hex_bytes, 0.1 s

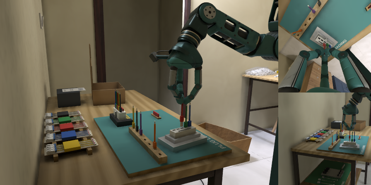R 126 154 616, -1 100 0, 81 0 59, 0, tips 0 -9 152, 7 4 152, -7 4 152. Base. Camera 302, 0 21 98, 100 1 0

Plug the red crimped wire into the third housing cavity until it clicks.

80B806826800800800FFF800800800800800800800800800800800800
